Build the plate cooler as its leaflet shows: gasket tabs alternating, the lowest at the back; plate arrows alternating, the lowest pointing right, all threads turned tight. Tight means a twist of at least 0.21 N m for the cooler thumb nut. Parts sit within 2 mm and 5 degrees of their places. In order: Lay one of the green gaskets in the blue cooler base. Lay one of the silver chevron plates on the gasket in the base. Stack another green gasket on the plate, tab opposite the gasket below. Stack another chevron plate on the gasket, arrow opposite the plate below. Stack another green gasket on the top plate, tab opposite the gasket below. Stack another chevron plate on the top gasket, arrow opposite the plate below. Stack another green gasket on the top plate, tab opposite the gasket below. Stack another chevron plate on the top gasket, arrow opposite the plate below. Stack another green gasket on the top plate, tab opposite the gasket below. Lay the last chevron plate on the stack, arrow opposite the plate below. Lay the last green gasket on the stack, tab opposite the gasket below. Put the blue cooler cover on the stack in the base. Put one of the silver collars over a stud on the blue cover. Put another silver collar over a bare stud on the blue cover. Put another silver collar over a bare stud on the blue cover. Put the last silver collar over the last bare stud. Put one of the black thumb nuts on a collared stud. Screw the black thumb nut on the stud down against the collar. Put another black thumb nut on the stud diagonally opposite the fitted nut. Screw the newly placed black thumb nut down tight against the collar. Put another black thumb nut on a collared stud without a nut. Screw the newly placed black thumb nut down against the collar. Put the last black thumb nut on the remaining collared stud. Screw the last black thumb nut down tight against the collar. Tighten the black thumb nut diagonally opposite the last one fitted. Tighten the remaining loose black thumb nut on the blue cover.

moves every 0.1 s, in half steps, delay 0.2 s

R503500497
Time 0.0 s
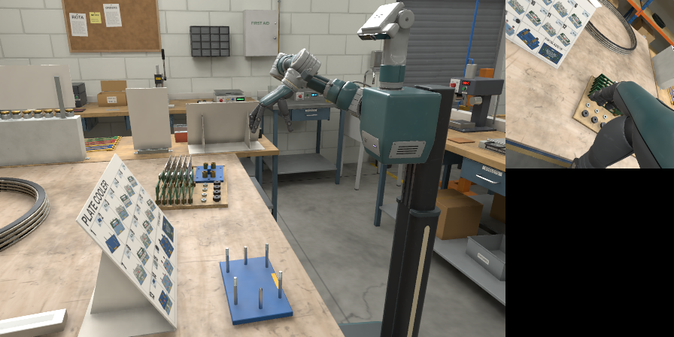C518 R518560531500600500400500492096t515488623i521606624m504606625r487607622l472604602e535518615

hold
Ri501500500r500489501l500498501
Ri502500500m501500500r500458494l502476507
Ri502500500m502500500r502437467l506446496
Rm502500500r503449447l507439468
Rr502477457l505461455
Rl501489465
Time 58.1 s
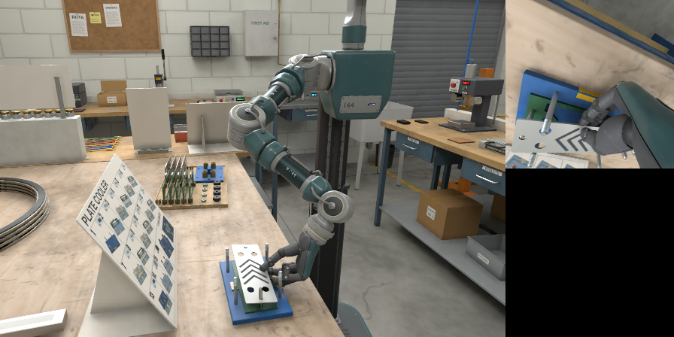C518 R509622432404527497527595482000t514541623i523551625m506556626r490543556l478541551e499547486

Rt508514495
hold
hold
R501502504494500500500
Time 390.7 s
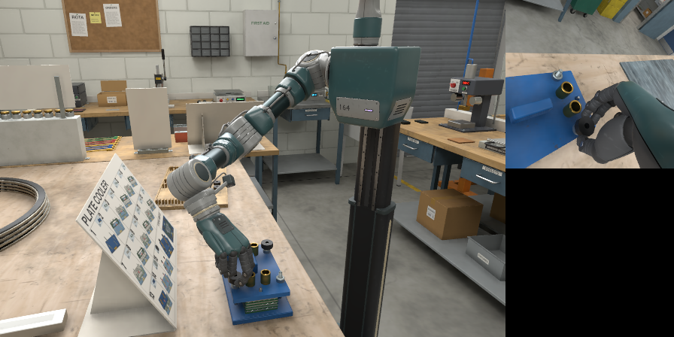C518 R492613413499600501578501438022t514530624i524567625m506566625r490540563l479539557e495559503

R503498503500570500500t503517495i498489498m499491497r500500497
R503498503500588500500t503520494i498488497m499490497r500500497l500500498
R503498503500598500500t503522492i498486496m500489496r500500497l500500498e510546554
R504498502500600500500t502522492l500500498
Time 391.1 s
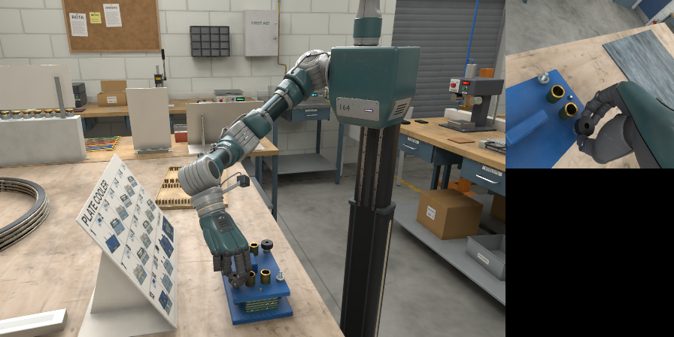C518 R492613414499600501552502414021t515530624i524567625m506565625r490540560l479540555e493564510

R504498502500602500500t502520493i499487496r500501498l500501498
R506500500499604501500t502519493m500490496l500501498
R506500500499602501500t501513496i499492498m500494498l500500499
R506500500500590500500t500503499i499499500m500499500r500499501l500499501
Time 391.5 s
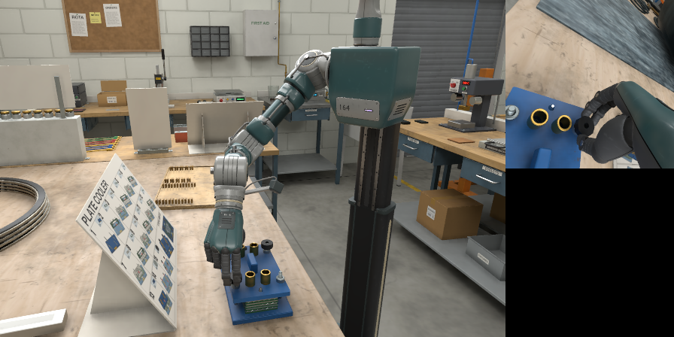C518 R492613414499600501483501402020t515530624i524567625m506564625r490541558l479541552e497573519

R506500500501560501500t501500500i499501500m500501500
R503500500501504501500t500499500i499502500m500502500
R501500499501452501500t501499500i500502500m500502500
R500498500500418500500t501498500i500503500m500502500
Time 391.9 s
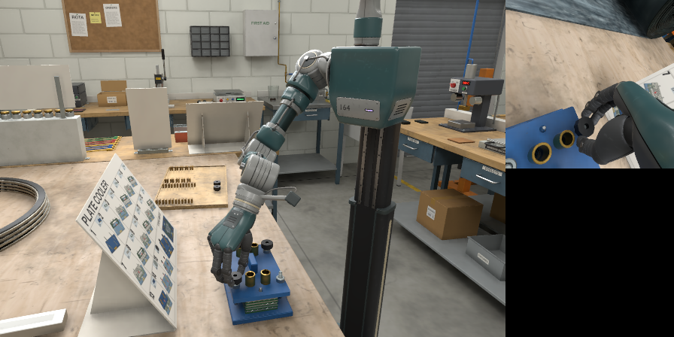C518 R493613414499600501436500423024t514528624i524568626m506566625r491540558l478540553e506579515

R500498500499402501500m500502500
R499496499499396501500t500498500i500501500m500502500r500500501l501500501
R500496497500396500500t500498500i500499500r500500502
R503496497500398500500l500500502
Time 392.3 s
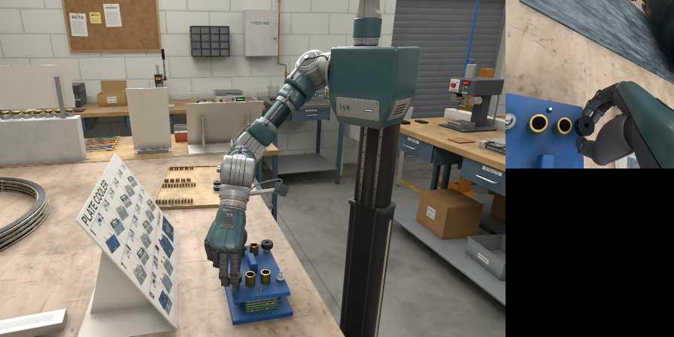C518 R492613414498600501489501401028t515526624i524571626m506568625r491540558l478540553e498574519

R503498497499398499500t500501500i500498500m500498500r499500507l500499506
R504498499499408499500t500504500i500499500m500495500
R504498499499424499500m500495500
R506498500500472500500m500499500r500501501
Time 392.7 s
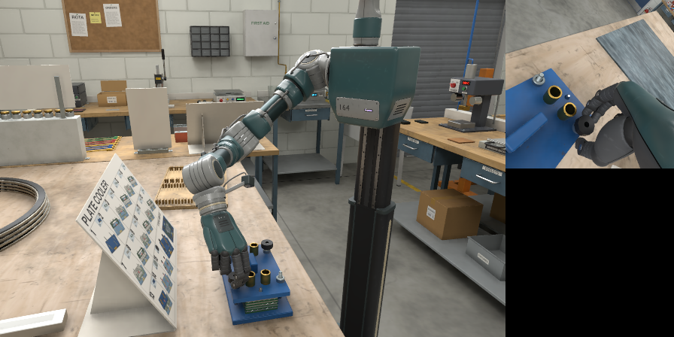C518 R492613414498600501558502419029t515526624i524571626m506568625r490539564l479539557e493565512

R506498503500528500500t500502499i500497499m500498499
R503498506500570500500t501511497i499493498m500495497r500501498l500501498
R503498506500592500500t503519494i499489497m500491496r500500497l501500497e501548562
R503498503500600500500t503522493i498487497m500487495r500500497l501500497
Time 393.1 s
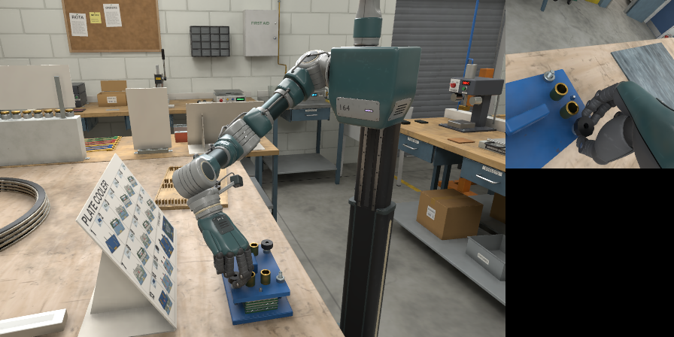C518 R492613413498600501563502423025t514528624i524569625m506566625r490540566l479539560e494562507

R504498502497602500500r500500497l501501497
R506498500499604501500i498486496r500500497l501501498e536544515
R506498500500606500500t504521493r500500497l500500498
R506500500500602500500t502512497i499493499m499493498r500500499l500500499
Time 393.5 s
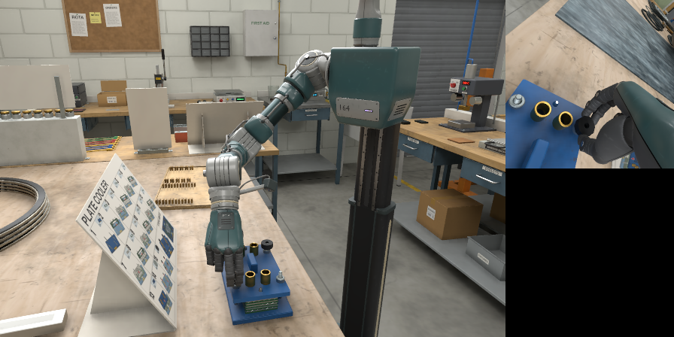C518 R492613414499600501490501401021t514531623i524568625m507565625r490540562l479540555e497573519

R506500500499588501500t501501500i499500500m500499500r500500501l500500501
R503500500500552503500t500499500i500501500m500501500
R501500499500496503500t501499500i500502500m500502500r500500502
R500498500501446501500t501498500i500502500m500502500r500500501
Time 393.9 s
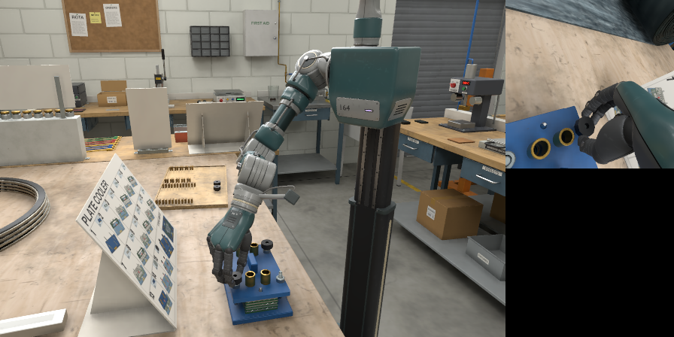C518 R493613414499600501438500422023t513530624i524569625m507566625r490540561l479540555e505579516

R500498500500412500500m500502500
R500496497500398500500
R500496497497398500500
R500496497497400500500t500498500i500499500m500501500r500500502l500500501
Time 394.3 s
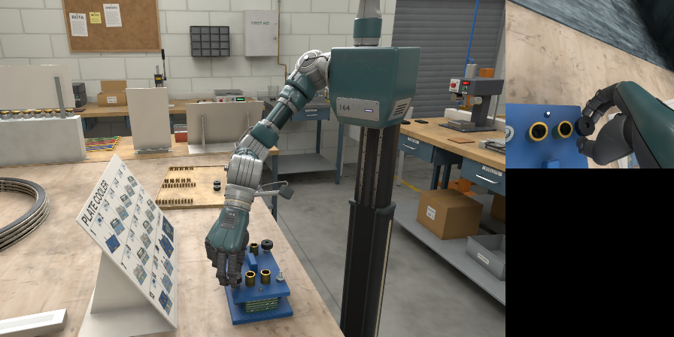C518 R492614414498600502475502403027t514527624i524571625m507568625r490540562l479540556e501576518

R501498499499398499500t500497500l500500502
R503496497500400500500t501501501m500497500r500500503l500499504
R503496497499410499500t501503501i500499500m500495500
R504498499499432499500m500495500
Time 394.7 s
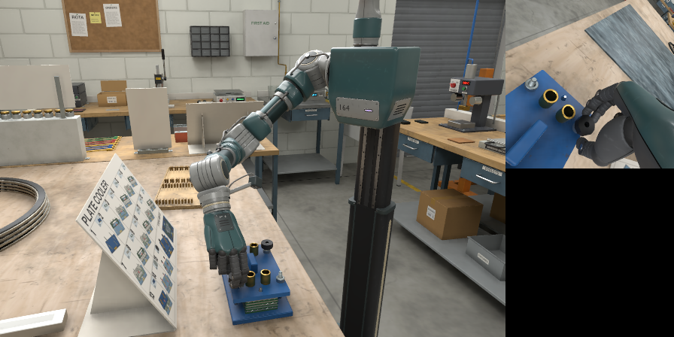C518 R492614414498600501546502411029t514526624i524571626m507569625r490540564l479540557e493567515

R504498502500484500500t500502499i500498499m500499499
R503498503500536500500t501509497i499494499m500497498r500500499l500500498
R503498506500576500500t502517494i499491498m499494497r500500497l501500497
R504498504500594500500t502513496e501544562
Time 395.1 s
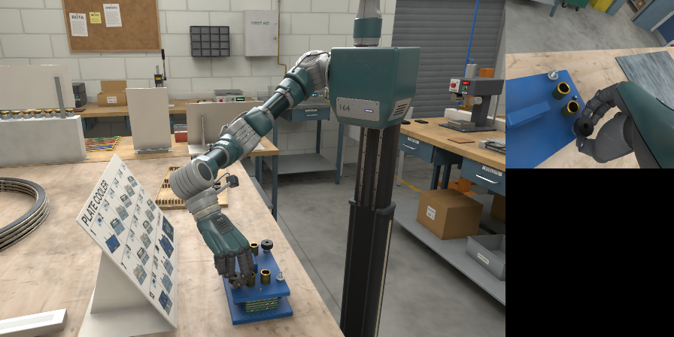C518 R492613413499600501570502429024t515528624i524569625m506565625r490540566l479539560e494561505

R504498502500600500500t503514496i499491498m500492497r500500497l501501497
R506498500499602501500t503515495i499490497m500491496r500500497
R506498500499604501500t503518494i498489497m500490496l501500498e538544511
R506498500500606500500r500500498l500500498
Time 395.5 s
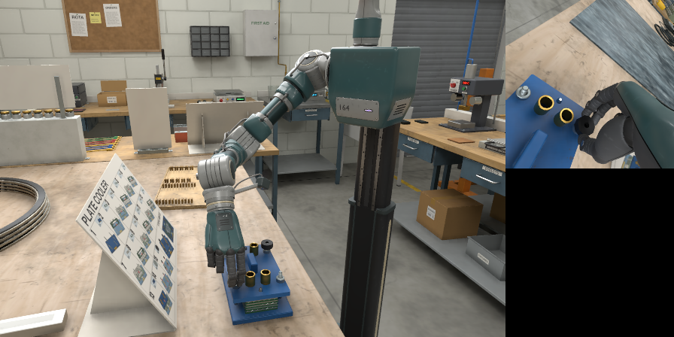C518 R492613414499600502513502401020t514531623i524568625m506565624r490540562l479539556e494569517

R506498500500598500500t502509498i499495499m500496499r500500499l500500499
R506498500500584503500t501500500i501500500m500501500r500500501l500500501
R504498499500540503500t500499500i501501500
R503498497500484503500t500499500i500502500m500502500
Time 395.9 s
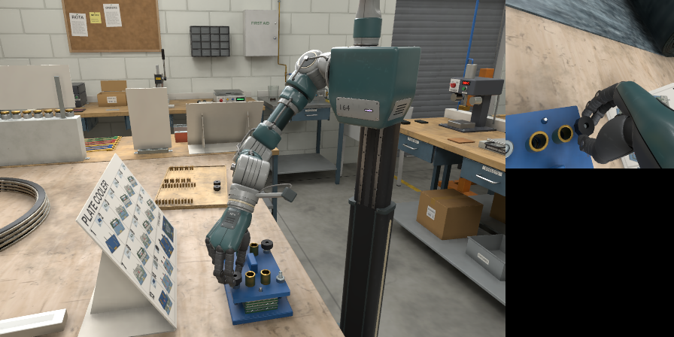C518 R493613414499600501446500416020t514531624i523568625m506564624r490540560l479540554e503578517

R499498499501436501500t501499500i500502500m500502500
R499498499500410500500
R499498499500398500500i499500500
R500496497499398501500t500500499i500499500
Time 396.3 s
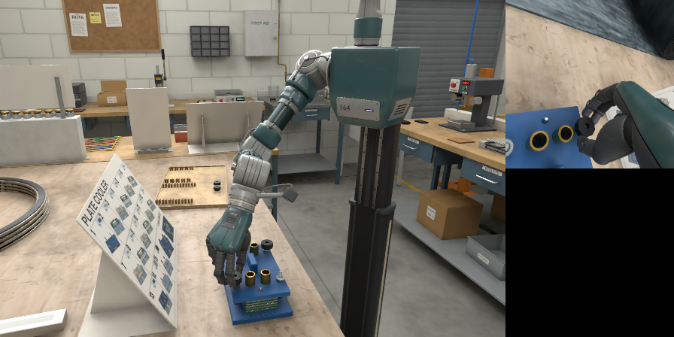C518 R493613414498600502461501408025t515528624i524570625m506567625r490540561l479539556e503578517

R500496497499398501500i500498500
R501498499499398499500
R501498499499402499500t500501501i500501500m500497500r500500505l500500504
R504498499499412499500t500500501
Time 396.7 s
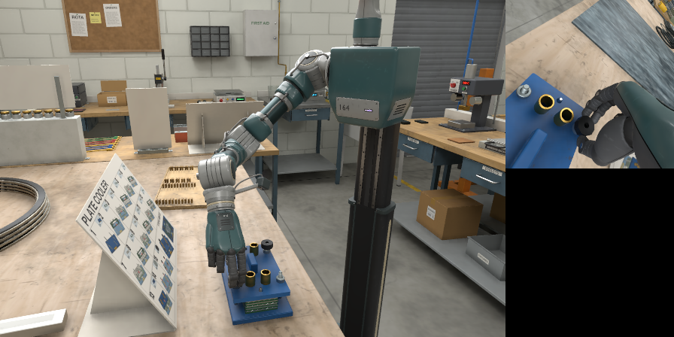C518 R492613414497600501532502405026t515528623i524570625m506568625r490540561l479539556e494569517

R506498500500440500500t500501501m500501501
R504498502500494500500t501500500i500499500m501500500
R503498503500546500500t501510497i499494499m500495498r500501498l500500499
R501498504500580500500t502519494i499490498m499490496r500500497l500500497
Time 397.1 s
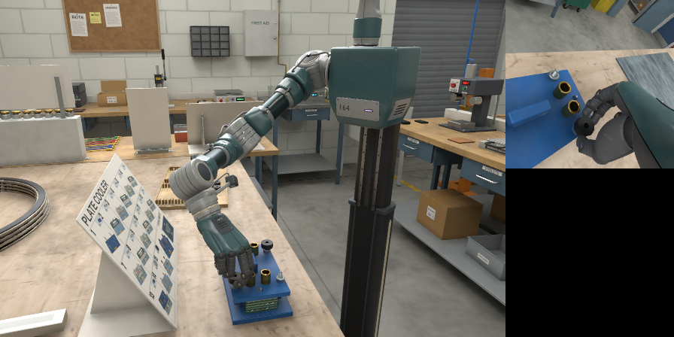C518 R492613413499600501575501434026t515528624i524571625m506567625r490540566l479539559e494561505

R506498503500594500500t503523492i499488497m499488495e504544560
R504498502500600500500t503521493r500500497l501501497
R506498500500602500500i498487497m500488496r500500497
R506498500499604501500l501501498e539544507
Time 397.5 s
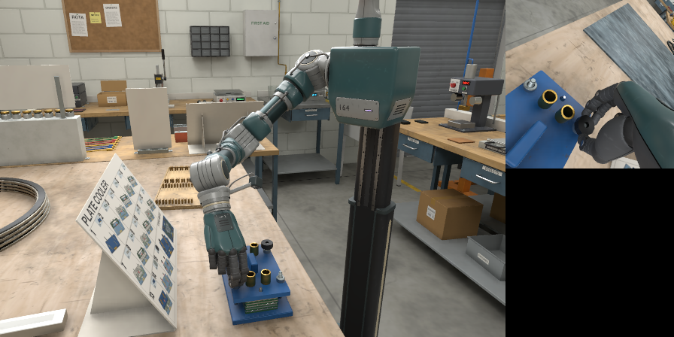C518 R492614414499600501528502404020t514532623i524568625m506566624r491540563l479539557e493567515

R507498499499604501500t503518494i498489498m500490497r500500498
R507500499499594501500t501508498i500496499m500496499r500501500
R506500500500580500500t500501500i501501500m500501500r500500501l500500501
R504500499500552500500t500499500i501502500m500502500
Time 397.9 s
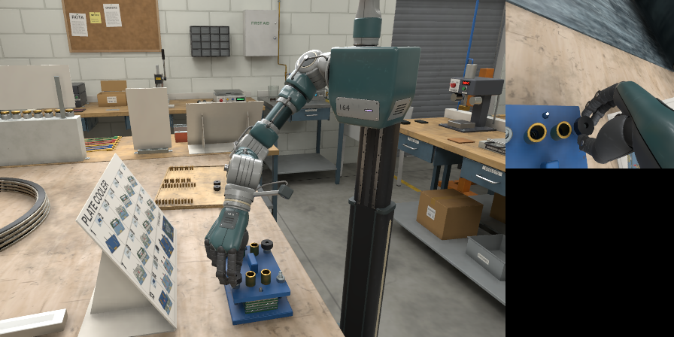C518 R492613414499600501457500410020t515531624i524568625m507565625r491540561l479541554e501576518

Ri500502500m500502500
Rt501499499i500502499m500501499
Rm500501499
Ri500499500
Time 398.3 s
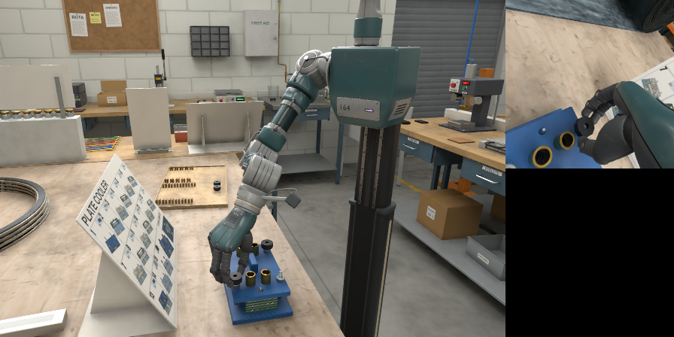C518 R493613414499600501432500426025t513529624i524570625m507567625r491540562l479541555e508579514

R504498499501478501500t502501500i500498500
R503500497501452501500
R500498500499424501500
R500498500499406501500
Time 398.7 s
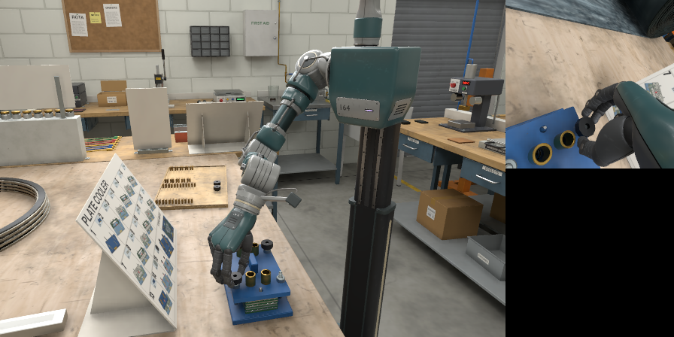C518 R493613414498600502440500420026t514528623i524569625m507568624r491540562l479541556e507579514

R499498499500398500500
R500496497500400500500
R500496497499400499500
R501496499499400499500t498502499
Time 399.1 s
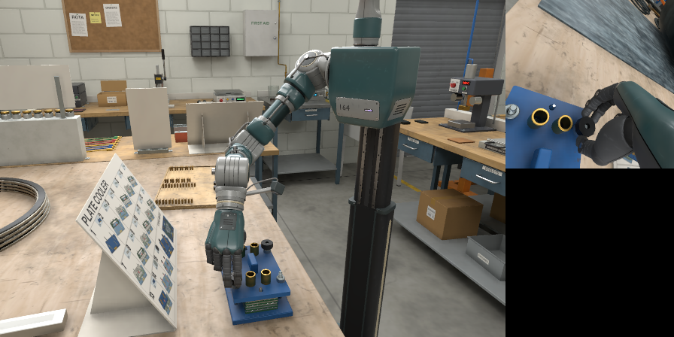C518 R492614414498600502502502400026t516528624i525569625m507568624r491540562l479541556e497573518

R503498497499404499500t499497501i499497501m500497501r499500504l500498504
R504498499499416499500i499502501
R506498500499450499500m500497501l500499503
R503498503500506500500t501503500i500498500m500500499
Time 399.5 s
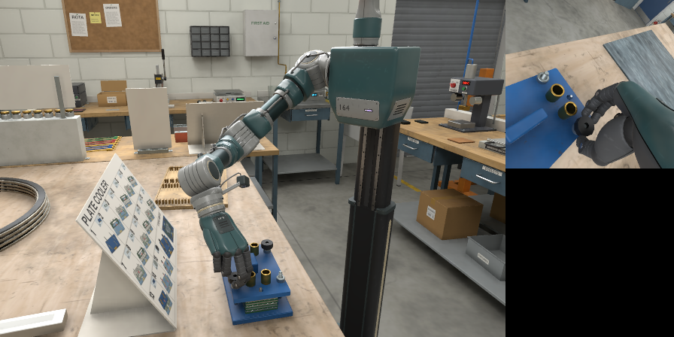C518 R492614413498600501565502424026t515527624i524569625m507567625r490540564l479539558e493564510

R501498504501556501500t501514497i499491498m500495498r500501498l500501498
R503498506500586500500t502523493i499486497m499491496r500500497l501500497
R504500504500598500500t503522492i498487496m499489496l501500497e505546558
R504500502500602500500t504521493i498486496m499489496r500500497l501501498
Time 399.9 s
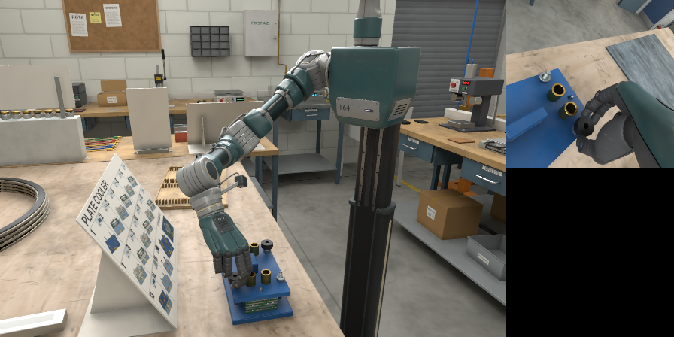C518 R492613413498600501556502417023t514529624i524568625m507565625r490540565l478539558e493563509

R506500500500602500500t505520493r500500497l501500498
R506500500499604501500l500500498
R506500500499604501500t504516495i498490497m500493497r500500498l500500499
R506502500499592501500t501505498i499497499m500498499r500500501
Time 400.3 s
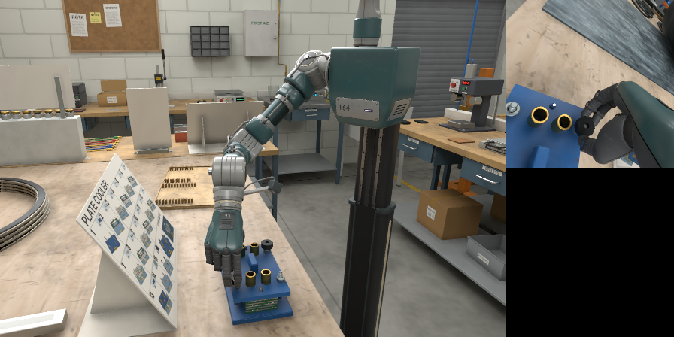C518 R492614414499600502487501401020t513531623i524568625m505563624r490540561l479540555e496572519

R506502500500570500500t500499500i500501500m500501500l500500501
R504500499501518501500t500499500i500502500m500502500
R501500499501464501500t501499500i500502500m500502500
R500498500501422501500t501498500i500503500m500502500
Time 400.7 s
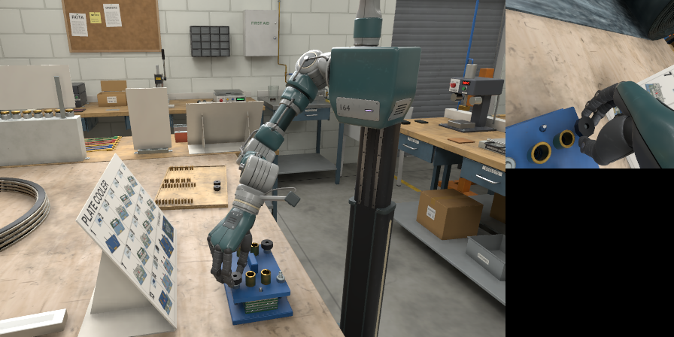C518 R493613414499600500436500423023t512529623i524569625m505565624r490540561l479540555e505579515

R500498500500404500500i500502500m500502500
R500496497499398501500i501500500
R502496496499398501500i500498500
R502496496500398500500t501498500m500501500r500500502l501500502
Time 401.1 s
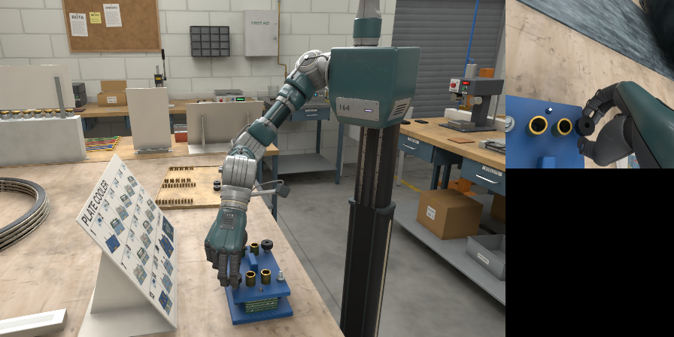C518 R492614414498600502486502401027t513527623i524571625m505567624r490540562l478540555e498574519

R501496499499398499500t502498501i499500500m501502501r500500504l500499504
R504496499499404499500t502502501m501497501
R504498499499418499500m501497501l500500502
R504498499500462500500t500504500m500496500
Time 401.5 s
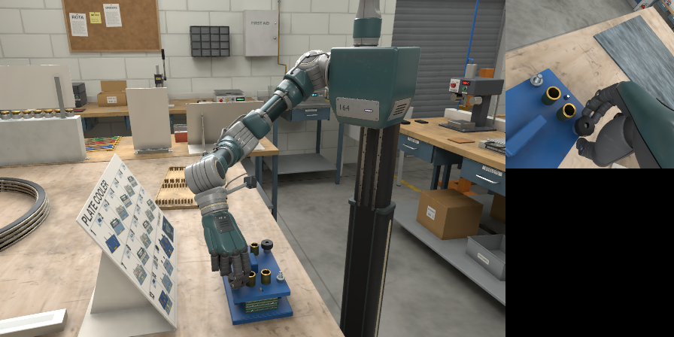C518 R492614414498600501555502416029t514525624i524570625m506569625r490540564l479539558e493565513

R504498502500518500500t500503499i500498500m500499499
R504498504500564500500t501511497i499493499m500496498r500501498l501500498
R504498504500588500500t502519494i499490498m500492497r500500497e498544562
R504498502500598500500t503521493i499489497m499489496l501500497
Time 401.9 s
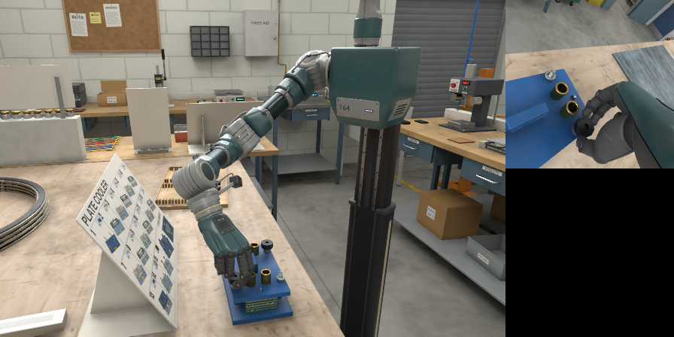C518 R492614413498600501565502424024t514529624i524569625m506565625r490540566l479539559e494561507

R506498500500602500500t504521492i499488496m499488495r500500497e520544539
R506500500500602500500i499488497r500500497l501500498
R506500500499604501500t505522492m500488495r500500497l500500498
R506500500499594501500r500500497l500500498
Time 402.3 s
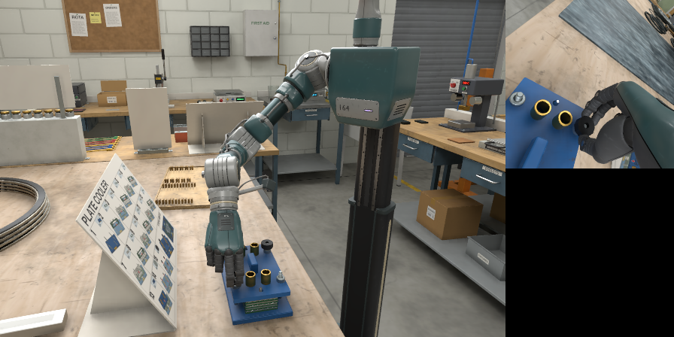C518 R492614414499600502502502400019t513531623i524567625m506564624r490540562l479539556e494570518

R504500499499558501500l500500498
R504500499500522500500
Rt506521493m499489496r500501498l500501498
hold
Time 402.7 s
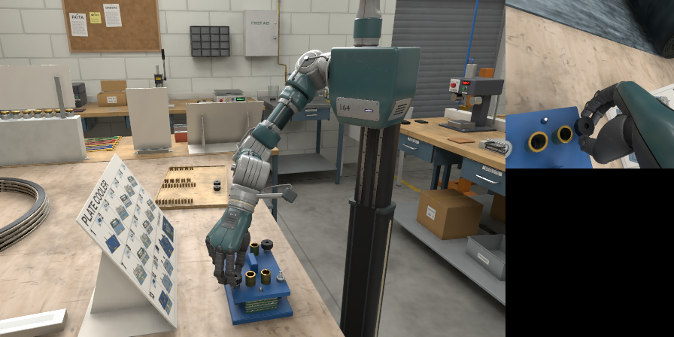C518 R492613414499600501451500413019t513531623i524566625m507564624r490540559l479539553e502577517

hold
R504500499501528501500t505518494i498491498m499491497l500501499
R506502500500546500500t502508498i499496499m500496499
R504500499500514500500t499500500i500501500m500501500l500500501
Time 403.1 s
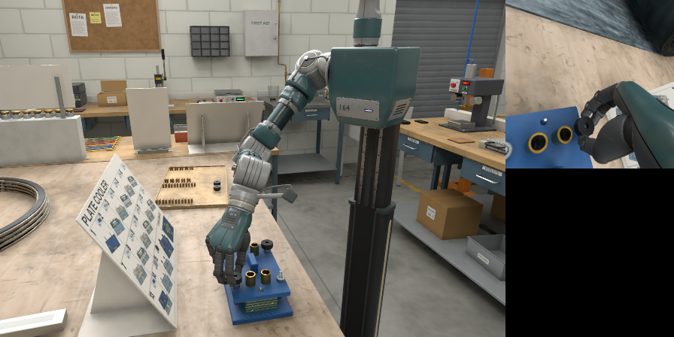C518 R492613414499600501450500414019t514531624i524567625m506564624r491541557l479540552e503577517

R503500497501464501500t500499500l500499501
R501500499501424501500t501499500i500502500m500502500
R500498500500404500500t501499500i500502500m500502500
R499496499497396500500t500498500i500503500m500503500
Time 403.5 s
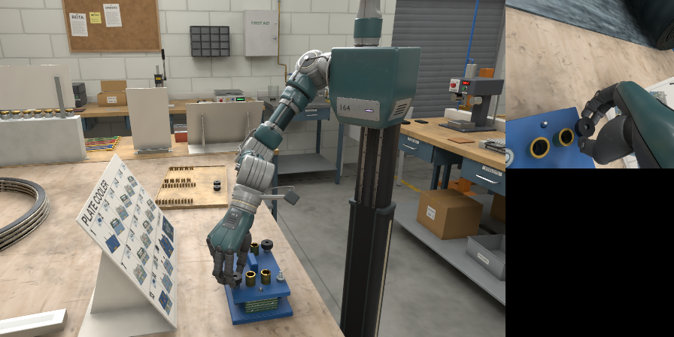C518 R493613414498600502452501412023t513528624i524568625m506565625r491541557l478540552e504578516

R500496497497398500500
R501496499500398500500i500501500
R501496499500398500500t501500500r500499504l501499504
R501496499499406499500t502504500i499496500m500496500r500499509l501499507
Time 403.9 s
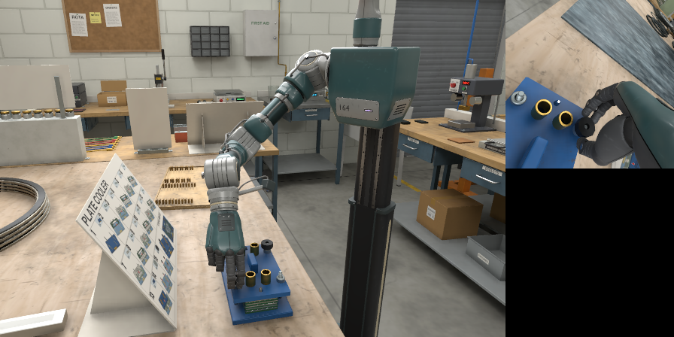C518 R492614414498600501522502402028t514526624i524571625m506568625r491541557l478540552e494570518

R504498499499420499500
R506498500499462499500i500496500m500496500
R504498502500516500500t500504499i500498499m500499499
R501498504500562500500t500514496i499496499m500496498r499501498l500501498
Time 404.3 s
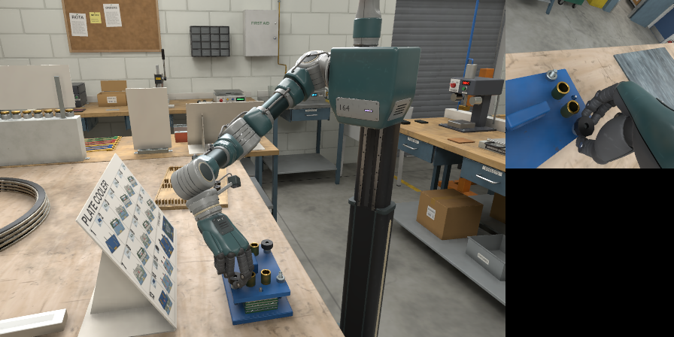C518 R492614413499600501574502433024t515528624i523568625m506566625r491540565l479539559e494561506

R501498504500588500500t501518494i499494498m500494497r500500497e497544564
R503498503500600500500t503516495m500493497r500500497l501500497
R506498500500602500500t504517495i499490498m500491497r500500497l501500498
R506500500500602500500t505519494i498488497m500489496r500500497l501500498e532542519
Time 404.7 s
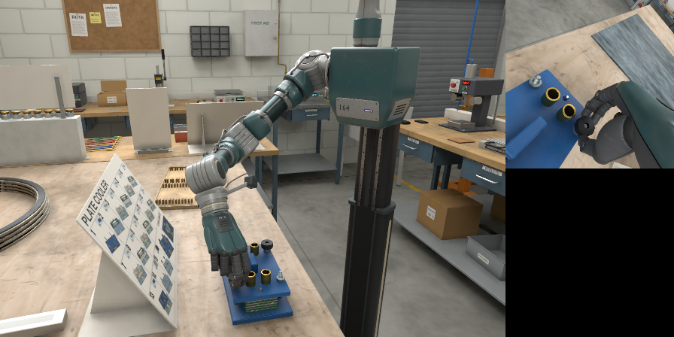C518 R492614414499600501537502407022t513530623i524569625m506566625r490540564l479540557e493566513

R506500500500604500500t505522493i498487497m500489496r500500497l500500498
R506500500500602500500t504515496i498492498m500493498r500500499
R506502500500590500500t501504499i500499499m500499499r500500501l500500501
R504502499501562501500t501500500i500501500m500501500
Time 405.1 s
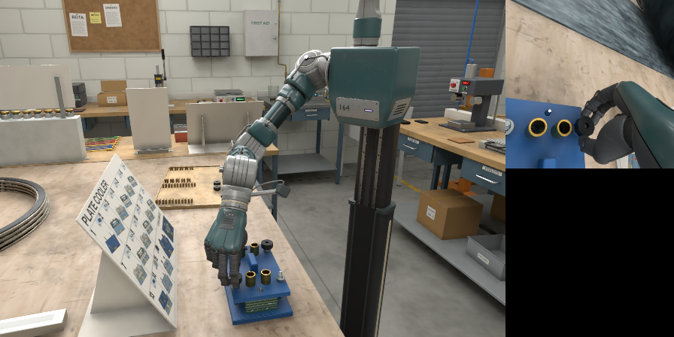C518 R492614414499600501466501406021t512530624i525567625m506565624r490540560l479540555e499575519

R503500500501506501500t501499500i500502500m500502500
R501500499501454501500t502498500i500503500m500503500
R500500500501418501500
R500498500501400501500i500501500
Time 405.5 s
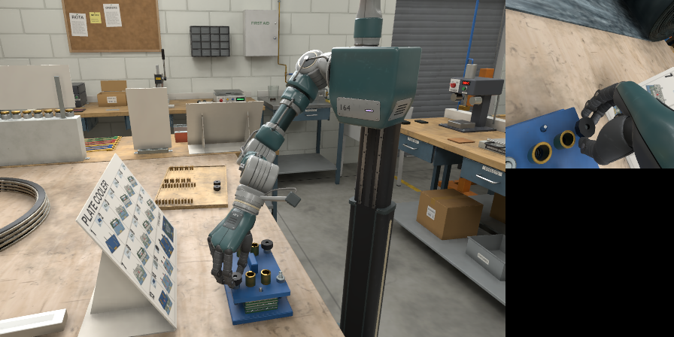C518 R493613414499600501443500418025t512528624i525569625m506567624r490540562l479540556e506579515

R499496499500396500500i500499500
R500496497500398500500t501498500r500500502l500500501
R503498497500400500500i499499501m500501501l500500502
R504498499499400499500t502499501i499500501r500500504l500499504
